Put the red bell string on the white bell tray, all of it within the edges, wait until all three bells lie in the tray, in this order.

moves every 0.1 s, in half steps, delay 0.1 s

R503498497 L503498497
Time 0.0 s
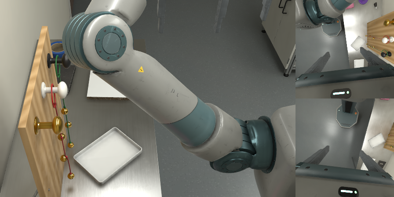C545 R609637481500600499400499493128e684609483 L532622440500600500400500494128e484589379

L499502499501498501500
L492506500504494504500
L477518502508484509500
L459532505514474515496
L443544506516466518500
L432552508519462521500
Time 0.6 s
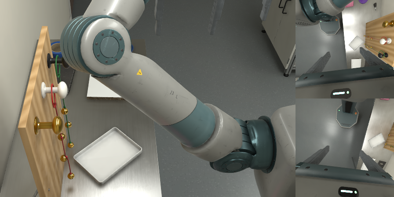C545 R609637481500600499400500493128e684609483 L527626441494600504401495484124e481592376

L425554509520460522500e480526461
L420558511522458524496e491518451
L419558509522458524500e491518454
L418560508522458524500e485524465
L418560508520460525500e490520468
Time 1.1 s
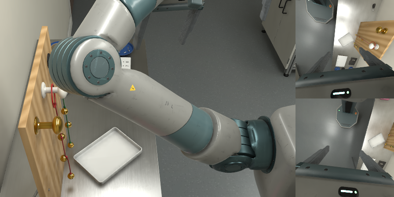C545 R609637481500600499400500493128e684609483 L511638443476596513412485455120e478597367

L415560508520460525496e499512466
L415560508520460525500e500510470
L416558506522458524500e494512481
L418558505522458524500e488516492
L419556504522458524497
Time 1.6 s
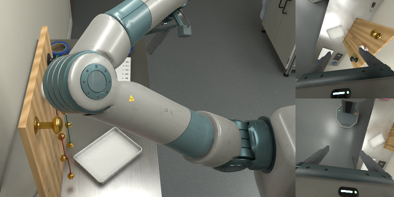C545 R609637481500600499400500493128e684609483 L493651445457588517432480430116e477600362

L421556502520458522500
L423552502520458522500
L428550501522458524500
L431548501520460525496
L436544499520460525500
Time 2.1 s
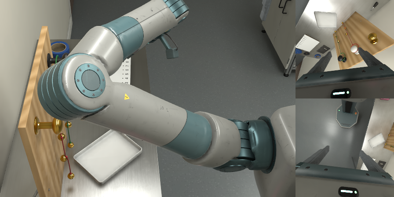C545 R609637481500600499400500493128e684609483 L477662446439578513459483411108e474602365

L439540496520460525500
L445536496522458524500
L449532495522458524496e519466559
L458526495520460522500e528456564
L466520493516464521500e528458564
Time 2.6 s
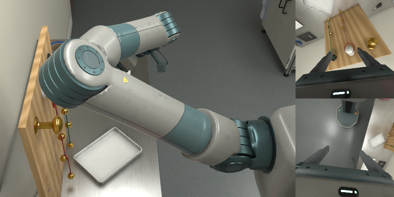C545 R609637481500600499400500493128e684609483 L464670446424565503489492401105e476598375

L478512493515472516500
L486508494511480512500
L493504495507488507500
hold
hold
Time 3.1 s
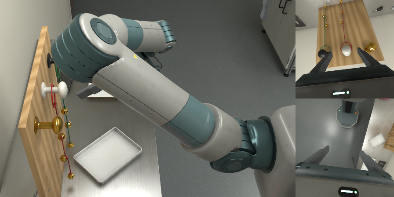C545 R609637481500600499400500493128e684609483 L460673445419558495506500400105e478595382

hold
hold
hold
L502496496
L503496494
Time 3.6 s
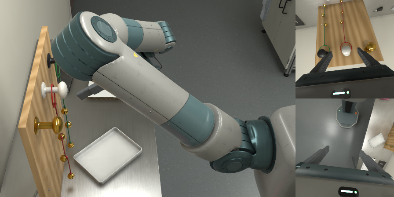C545 R609637481500600499400500493128e684609483 L460673445418557495506500400105e478595383

L505494493
L506496495
hold
hold
hold
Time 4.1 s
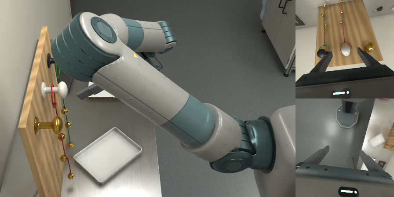C545 R609637481500600499400500493128e684609483 L460673444418557495506500400105e478595383

L489502497
L472508493
L451520491
L434528490501500499494
L427538491
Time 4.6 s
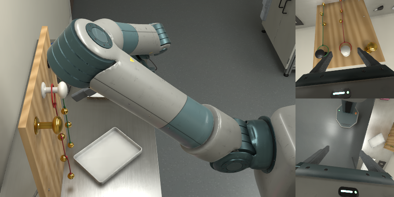C545 R609637481500600499400500493128e684609483 L454676444418558495507500400098e475599379

L425542492501500501494
L434540493
L445536493
L461526495
L475516496500500500500
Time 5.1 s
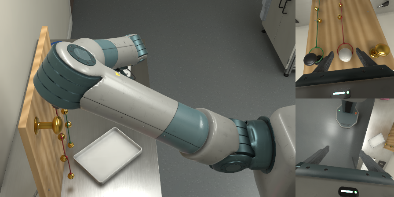C545 R609637481500600499400500493128e684609483 L440684443418557495507500400092e469606375

L486508497
L494504497500500500494
L497502497
L499500499500500500494
hold
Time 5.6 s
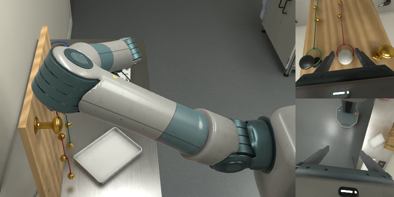C545 R609637481500600499400500493128e684609483 L438686442418557495507500400080e469608374

L500498497500500500494
hold
L502496496500500500494
L503496497
L503496497500500500494
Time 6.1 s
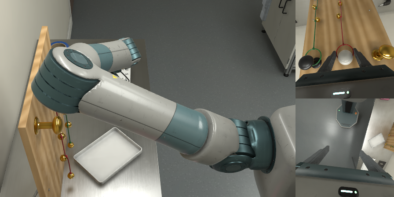C545 R609637481500600499400500493128e684609483 L438686442419558494507500400072e469608374

hold
hold
hold
hold
hold
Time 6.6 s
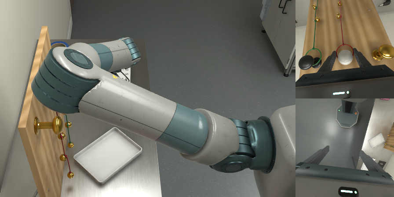C545 R609637481500600499400500493128e684609483 L438686442419558494507500400071e469608374

hold
hold
hold
hold
L503492497501500501500
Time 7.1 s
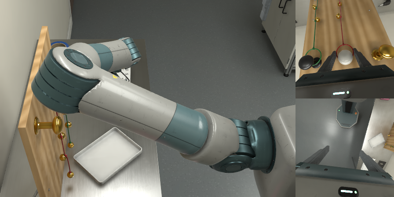C545 R609637481500600499400500493128e684609483 L438686442419558494507500400071e469608374

L503484497
L503474494
L506468495
L514470495
L530476497
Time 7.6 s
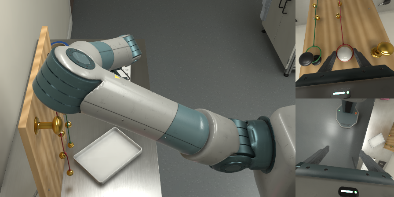C545 R609637481500600499400500493128e684609483 L438682442418557495507500400071e470605372

L548486499
L566492501
L579496503
L586498505
L589498514499496499500
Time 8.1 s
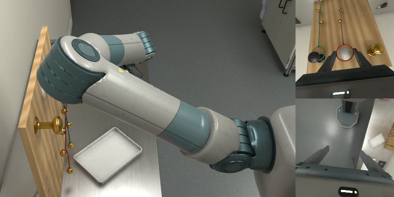C545 R609637481500600499400500493128e684609483 L450680443418557495507500400071e472602379

L592498524500492497500e528464599
L593498537500486494500
L594498547500482494500
L587500551502480493500
L576500553502478493500
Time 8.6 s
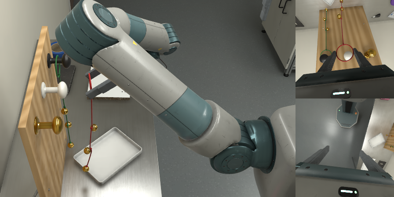C545 R609637481500600499400500493128e684609483 L468680451420559487516500401071e480594401

L556500552503478492500
L536500551503478492500
L521500549502480493500
L515498546503482494500
L511498539502484496500
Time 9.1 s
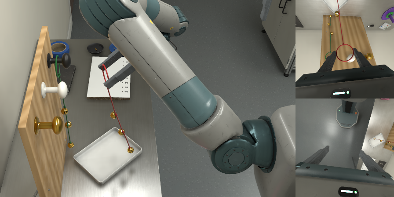C545 R609637481500600499400500493128e684609483 L476680461426563476530500405071e487592416

L510498529503488497500
L506498516
L505496506
hold
hold
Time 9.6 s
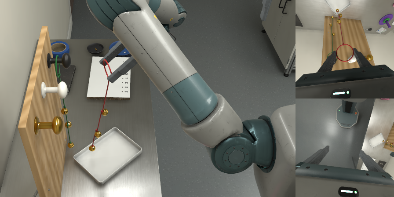C545 R609637481500600499400500493128e684609483 L477680465428564473535501406071e489592420

hold
hold
hold
hold
hold
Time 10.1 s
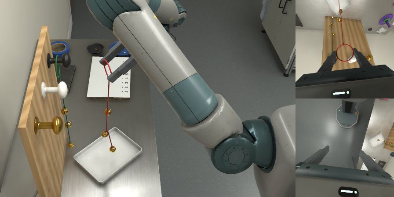C545 R609637481500600499400500493128e684609483 L477680466428564473535501406071e489592420

hold
hold
hold
hold
hold
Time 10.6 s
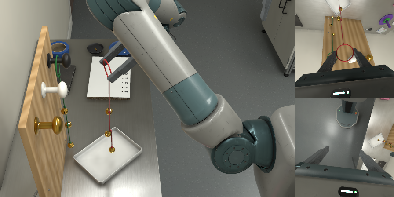C545 R609637481500600499400500493128e684609483 L476680465428564473535501406071e489592420

hold
hold
hold
hold
hold
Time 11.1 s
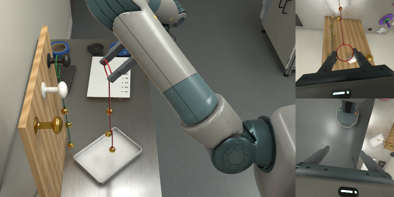C545 R609637481500600499400500493128e684609483 L476680465428564473535501406071e489592420

hold
hold
hold
hold
hold
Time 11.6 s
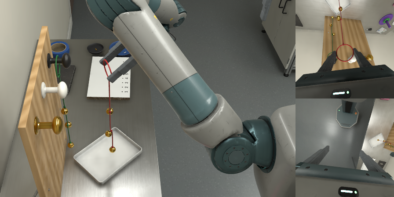C545 R609637481500600499400500493128e684609483 L476680465428564473535501406071e489592420

hold
hold
hold
hold
hold
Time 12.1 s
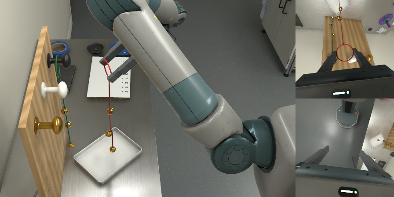C545 R609637481500600499400500493128e684609483 L476680465428564473535501406071e489592420

L503500497
L501506499499500499500
L500518497
L493538498
L483558499
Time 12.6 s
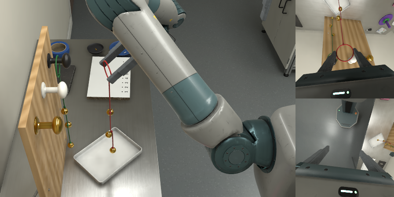C545 R609637481500600499400500493128e684609483 L476683465428564473535500406071e488593422

L466576501
L449584503
L436588504
L432588503
L433590501
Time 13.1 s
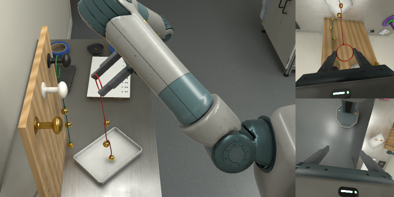C545 R609637481500600499400500493128e684609483 L466700466429564472536499407071e482603426

L442590499
L467594487
L495596474
L520598463
L534598458
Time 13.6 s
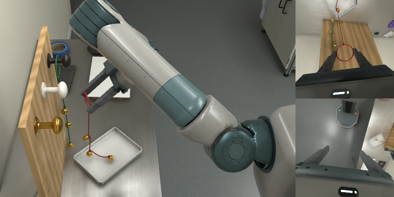C545 R609637481500600499400500493128e684609483 L459720464428564473535500406071e477615432

L540596455
L543596455
L542600469502498496500
L543600485503496492500
L541598509508490479500
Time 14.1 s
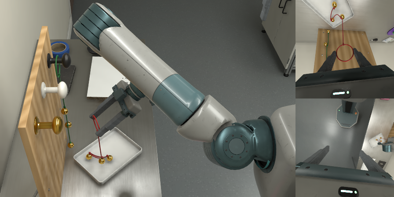C545 R609637481500600499400500493128e684609483 L467740457429565473536500407071e477627444

L537590529513486469500
L534582540517484463500
L531574542520484460500
L529570544522484458500
L531566545522482458500
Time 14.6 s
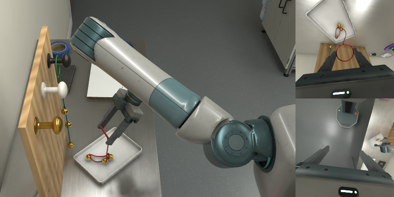C545 R609637481500600499400500493128e684609483 L474758464449582474546499411071e471637441

L532566547523482460500
L533566548524482461500e477532478
L535570547526482463500e486530491
L536572548526484463500e497526506
L535576544524484467500e501528513
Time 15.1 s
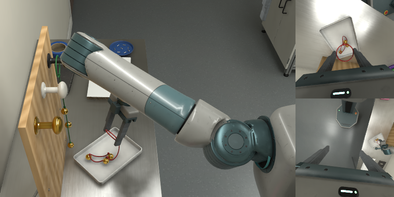C545 R609637481500600499400500493128e684609483 L480772474476596483557499418071e467643437

L528574537521488473500e510526526
L519560523515492484500e517518533
L511542512509496492500e520508533
L507522505e516504526
Le511504517
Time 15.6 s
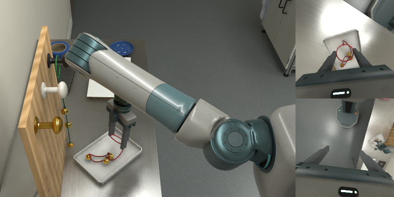C545 R609637481500600499400500493128e684609483 L484784479489599491561500421071e469646441

hold
hold
L502498496
hold
R503504497 L503502497
R503516497e497522503 L503514497e501520504
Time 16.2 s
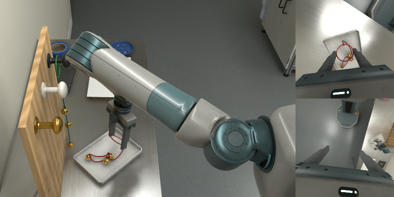C545 R609637481500600499400500493128e684609483 L484785479489599491561500421071e470646443

R503532497e497538503 L501532499e501538504
R503544497e497550500 L501544499e501550501
R503542497e497548500 L501542499e501548501
R503530497e497534500 L501528499
hold
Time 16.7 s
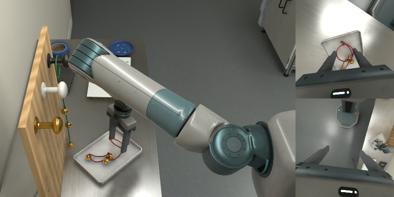C545 R609643481500600499400500493128e684615483 L484791479489599491561500421071e470653443

hold
hold
hold
hold
hold
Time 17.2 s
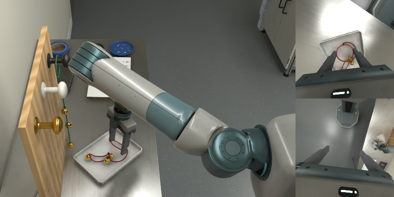C545 R609645481500600499400500493128e684617483 L484793479489599491561500421071e470655443

hold
L503504497503500497500e501506504
L504508499505500493500e499502499
L504512499506500492500e501506504
L506512500506500492500e503506506
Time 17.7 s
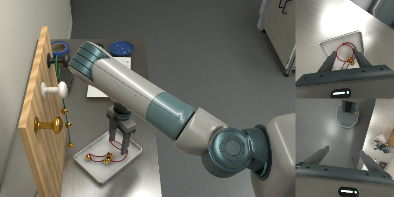C545 R609645481500600499400500493128e684617483 L484794479491599493561500421072e470655443

L504508499506500495500e504504507
L504506499e504506507
Le501502501
hold
hold
